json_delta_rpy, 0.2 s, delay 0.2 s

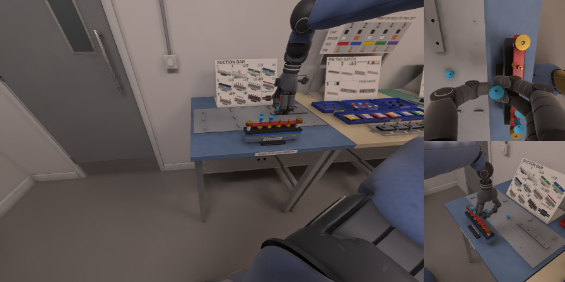R 525 -610 109, 0 -1 -100, -89 45 -1, 0, tips 0 -14 159, 15 8 160, -15 9 160. Base. Camera 129 -47 428, 69 -36 -63, -47 -88 0

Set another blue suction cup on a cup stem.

{"arm": {"position": {"x": -11.1, "y": 8.2, "z": -4.6}, "rotation": {"roll": 0.0, "pitch": -0.1, "yaw": 1.4}}}
